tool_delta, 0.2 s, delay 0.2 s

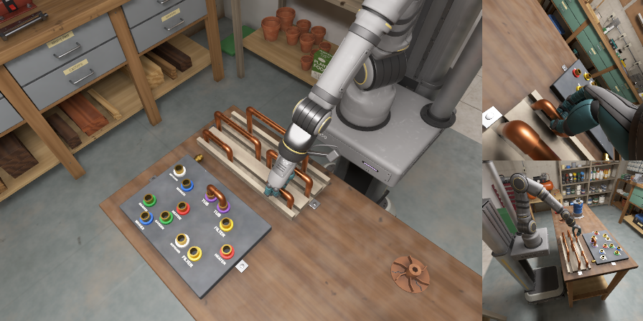R 53 714 423, 2 98 17, -70 14 -70, 10, tips 13 26 105, 17 49 106, 4 49 105. Base. Camera 768, -5 81 58, 100 6 0

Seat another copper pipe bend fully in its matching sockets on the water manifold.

R494494446501500500490t501520493i500491497m500492496
